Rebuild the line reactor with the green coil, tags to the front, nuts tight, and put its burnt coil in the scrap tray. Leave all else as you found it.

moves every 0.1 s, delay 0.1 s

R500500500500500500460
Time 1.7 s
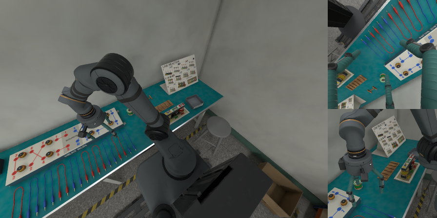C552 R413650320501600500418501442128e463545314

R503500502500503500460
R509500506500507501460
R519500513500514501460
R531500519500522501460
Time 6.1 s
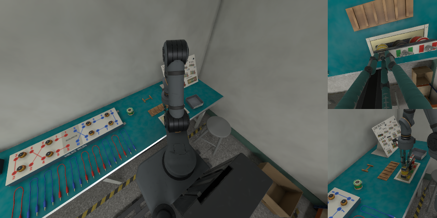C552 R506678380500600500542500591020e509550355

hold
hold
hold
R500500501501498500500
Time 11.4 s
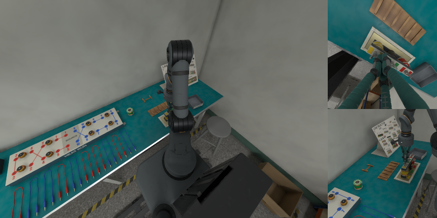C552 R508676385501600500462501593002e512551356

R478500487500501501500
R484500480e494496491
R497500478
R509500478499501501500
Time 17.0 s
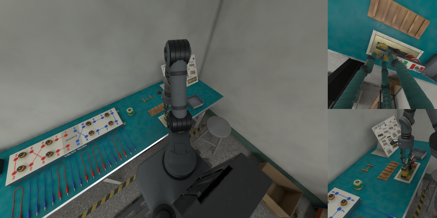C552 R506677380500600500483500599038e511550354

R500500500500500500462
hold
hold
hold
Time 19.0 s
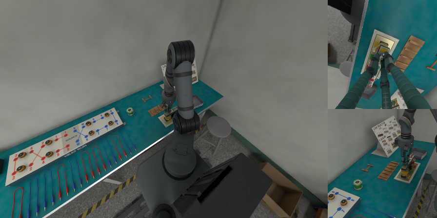C552 R506677379501600499404500473017e515551352

R499500500500459500500
R499500500500476500500
R499500501500491500500
hold
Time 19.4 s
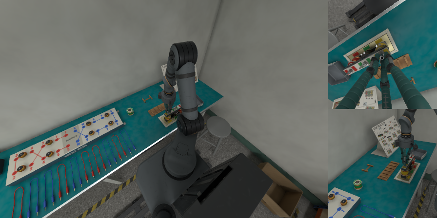C552 R506676380500600500435500424016e516551351

hold
R499496501
R498492500501502501500
R493490495501506501500
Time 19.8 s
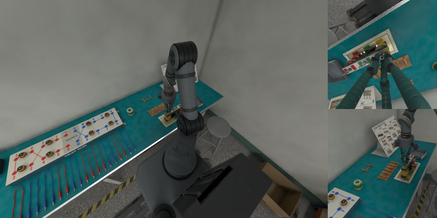C552 R506675380501600500436500423016e516551351

R488491486499512500500
R478497478499519500500
R469505471500524500500
R466513468499526500500e474503495
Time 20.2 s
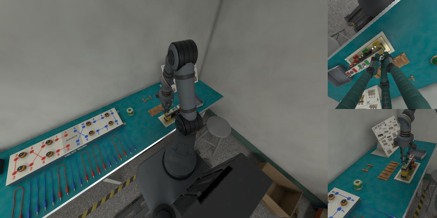C552 R500672375500600500424500435016e513548346

R467520469499527501500e475510499
R473530473499528501500e473518505
R478538479499528501500e471527510
R484543486500527502500
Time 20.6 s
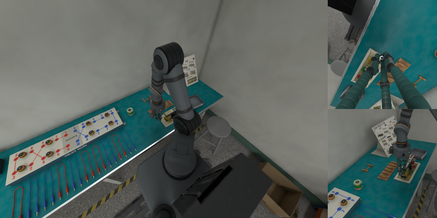C552 R487681362501600500405501470016e500551346

R490543491500526502500
R496536495500521501500
R499527498500514500500
R500517500500508500500
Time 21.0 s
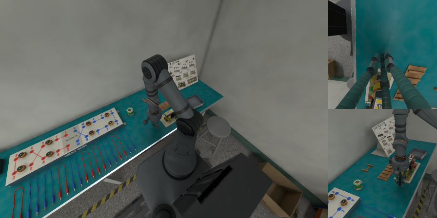C552 R482698357501600500400501506016e488565352

R500510500
R500505501
Re517504487
Re517503487
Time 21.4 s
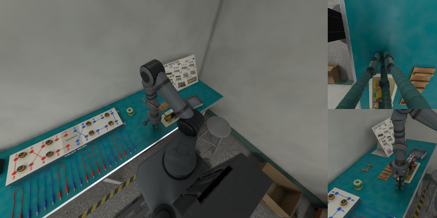C552 R482703357501600500401501513016e486570354

Re516503487
hold
hold
R500501500501499500521
hold
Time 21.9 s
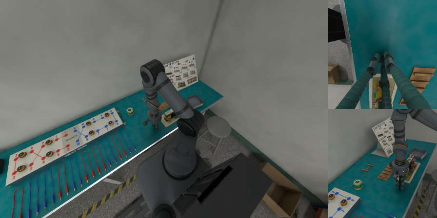C552 R482703357501600500401501513016e486570354

R500501500500500500500
hold
hold
hold
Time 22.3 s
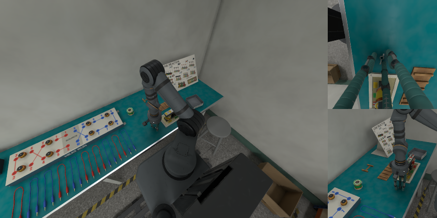C552 R482704357501600500401501513038e485571354

R500498500
R500490500
R501481501500501500500
R502472502500506500500e508474495
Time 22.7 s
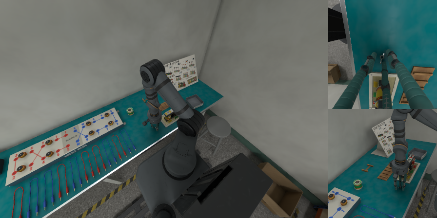C552 R482702357500600500401500513038e486569353

R504466504500511500500e506468498
R509463507500514500500e517466495
R516463512500516500500e534470484
R526466519500518499500e544479482
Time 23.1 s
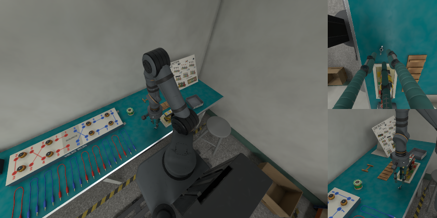C552 R484688359499600500404499526038e493555350

R533469525500519499500e548487485
R536475529500519499500e543493492
R537481532500519500500e537497499
R539487533500519500500
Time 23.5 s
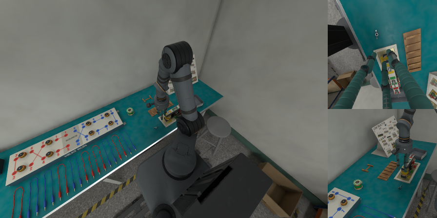C552 R496674369500600500414500551038e511548344

R540491533500519499500
R538494532500518499500
R535497530500517499500
R527499522501512499500
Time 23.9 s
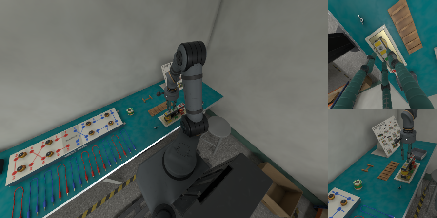C552 R512669383500600499432500573038e523549348

R517499514501507499500
R508499507501504499500
R503500503
hold
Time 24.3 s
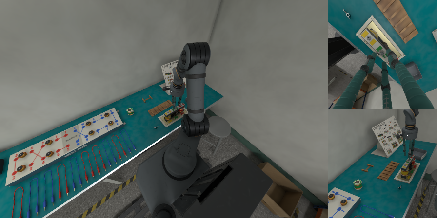C552 R521669390500600500443500582038e528551351

hold
hold
R500508500500500501500
R501516499500499501500
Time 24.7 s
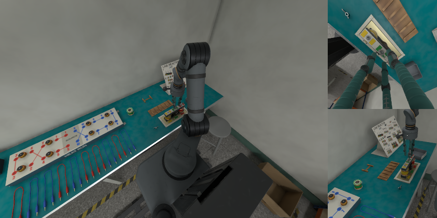C552 R521669390500600500443500582038e528551351

R501521499
R500521500
R499513500
R500504500
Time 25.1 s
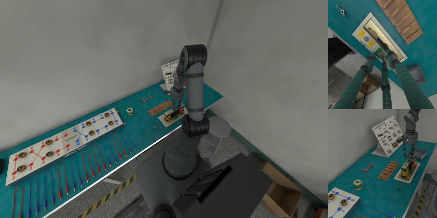C552 R521678390500600500442500581038e527555356

hold
hold
R500500500500500500462
hold
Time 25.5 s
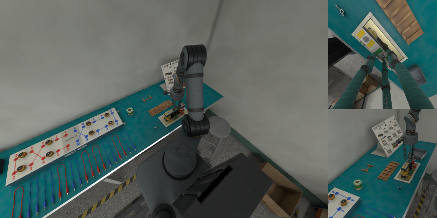C552 R521678390500600500442500581038e527555357

hold
hold
hold
R500500500
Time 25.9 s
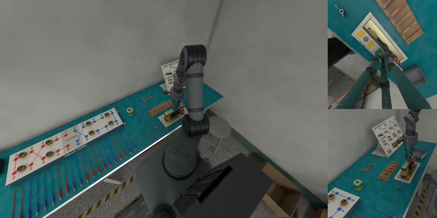C552 R521678390500600500442500581018e527555357

hold
hold
R500500500500498500500
R500500500500486500500
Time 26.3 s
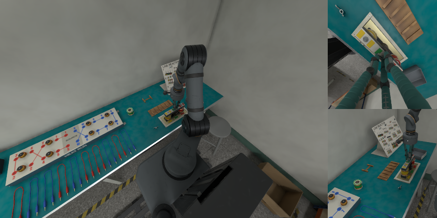C552 R521678390500600500442500581017e527555357

R500500500500472499500
R500500500500461499500
R500500500500456499500
R500500500501458499500
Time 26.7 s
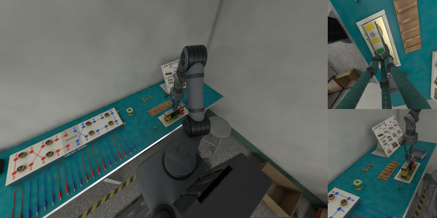C552 R521678390499600500412499548016e528556356

R500500500501465499500
R500500500500480499500
R500500500500493499500
hold
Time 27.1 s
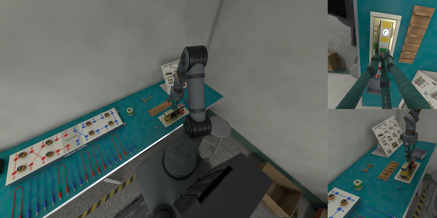C552 R521678390499600500400499509016e528556356

hold
R500500500500500500510
hold
hold
hold
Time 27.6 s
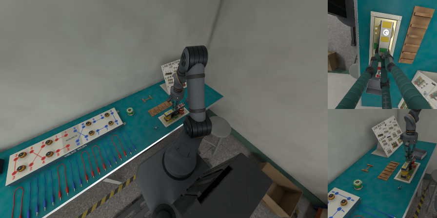C552 R521678390499600500400499508021e528556356

hold
hold
R500496500
R500491500
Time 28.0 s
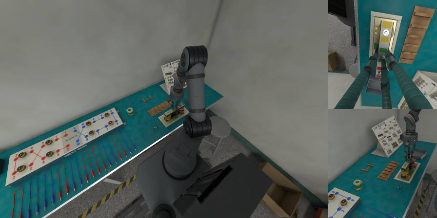C552 R521678390499600500400499508027e528556356

R500488500
R500487499
R499489500
hold
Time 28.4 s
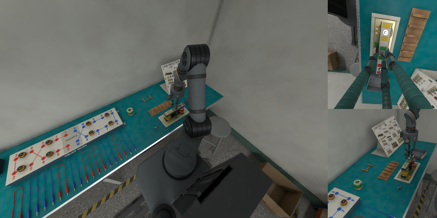C552 R521673390499600500400499508027e529553353

hold
hold
hold
R495500501500500500473
R489500501
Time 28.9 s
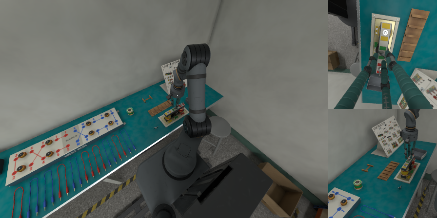C552 R521672390499600500400499508027e529553352

R485501501
R486502501
R492506499
R498509496
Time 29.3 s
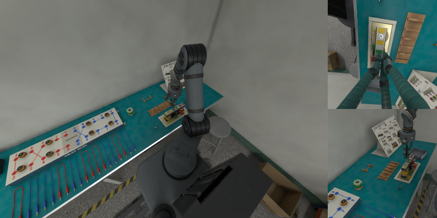C552 R516673390500600500400500508004e525553353

R503509488
R508506481500501500500
R516502485
R522500494e518500493
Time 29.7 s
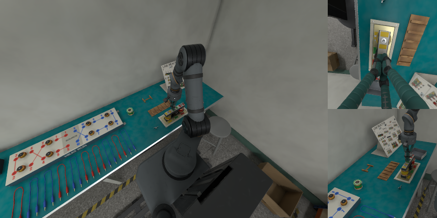C552 R517676386500600500400500509002e525553353

R525500503499501500500
R524500510
R515500518500501499500
R505500523
